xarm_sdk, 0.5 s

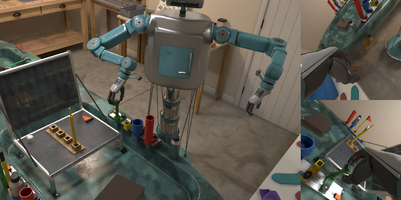R 370 -282 152, -2 0 -100, 86 -51 -1, 44, tips 14 17 124, 23 76 125, 7 77 126. L 364 459 245, -24 20 -95, -73 61 31, 40, tips 15 -19 124, 24 -74 125, 6 -74 126. Base. Camera 1652 123 1066, -82 -14 -55, -21 98 6
right.set_servo_cartesian([369.7, -282.3, 152.4, -179.3, 0.7, 59.1])
right.set_gripper_position(393)
right.move_thumb(14.5, 17.2, 124.3)
right.move_index(23.5, 76.1, 125.2)
right.move_middle(6.6, 77.0, 125.7)
left.set_servo_cartesian([363.9, 458.9, 245.5, 161.9, 0.1, -129.8])
left.set_gripper_position(352)
left.move_thumb(15.4, -19.2, 124.4)
left.move_index(23.5, -74.2, 125.4)
left.move_middle(6.0, -73.8, 125.6)
base.move(0.0, 0.0, 0.0)

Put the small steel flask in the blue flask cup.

right.set_servo_cartesian([371.4, -279.3, 190.1, -179.7, 0.5, 61.1])
right.set_gripper_position(424)
right.move_thumb(15.5, 15.1, 124.3)
right.move_index(23.5, 78.1, 125.2)
right.move_middle(6.6, 78.1, 124.7)
left.set_servo_cartesian([363.9, 458.9, 245.2, 161.9, 0.1, -129.8])
left.move_thumb(15.5, -19.8, 124.0)
left.move_index(23.6, -74.2, 125.4)
left.move_middle(6.0, -73.2, 125.1)
base.move(0.0, -0.1, 0.0)
